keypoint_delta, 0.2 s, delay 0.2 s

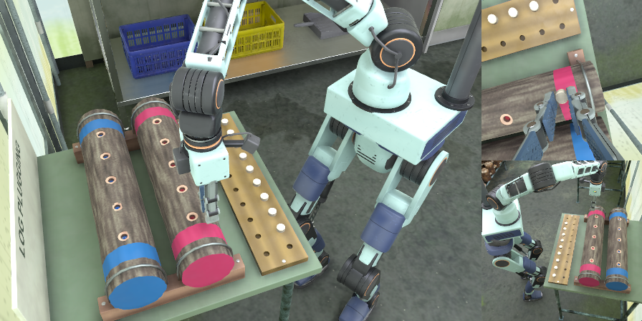R -63 701 566, 1 100 0, 34 0 -94, 18. Base. Camera 887, 0 71 70, 100 0 0

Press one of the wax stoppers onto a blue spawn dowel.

R401492484502500481490500515 B500500500
